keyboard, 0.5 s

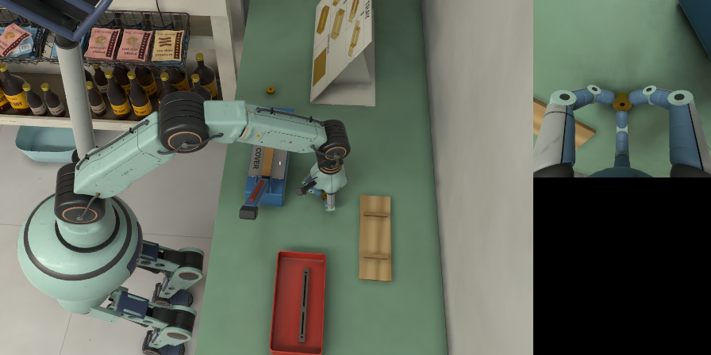R 111 1325 779, -1 100 -1, -11 1 99, 23, tips 0 -20 133, 17 10 133, -17 10 133. Base. Camera 1334, -3 84 54, 100 4 0

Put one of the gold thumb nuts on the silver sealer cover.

> r12 w1 q1 x17 thumb 0 4 -2 index -5 -3 -3 middle 5 -3 -3
